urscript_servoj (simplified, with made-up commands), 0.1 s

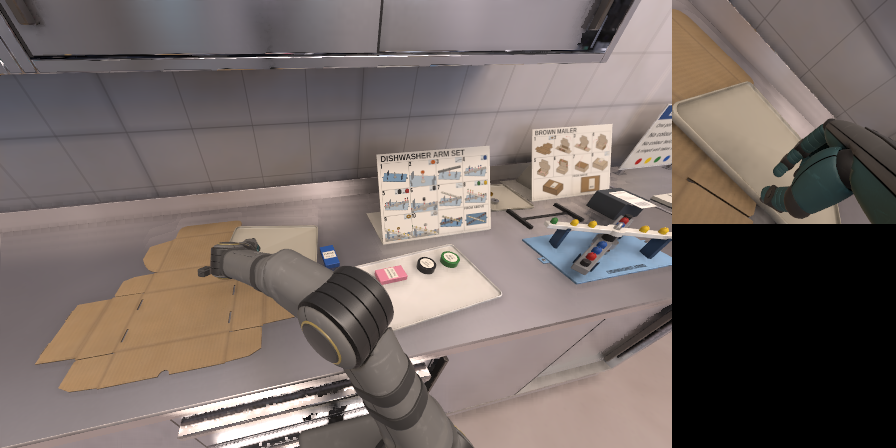R joints -39 29 0 87 -60 42 87, 558 274 51, 24 -4 -97, 96 -16 25, 6, tips 13 26 104, 13 52 105, 5 37 62. Torso joints 462. Base. Camera 25 142 564, 78 -16 -61, -20 -98 0
servoj([-0.6836, 0.5029, 0.0004, 1.5164, -1.0418, 0.7411, 1.5181])
rq_move(236)
set_thumb([0.013, 0.026, 0.104])
set_index([0.013, 0.052, 0.105])
set_middle([0.005, 0.037, 0.062])
set_torso([0.462])
set_base([0.000, 0.000, 0.0000])

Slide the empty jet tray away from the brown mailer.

servoj([-0.6863, 0.5424, -0.0067, 1.4981, -1.0579, 0.7203, 1.5358])
rq_move(235)
set_index([0.013, 0.053, 0.105])
set_middle([0.005, 0.036, 0.062])
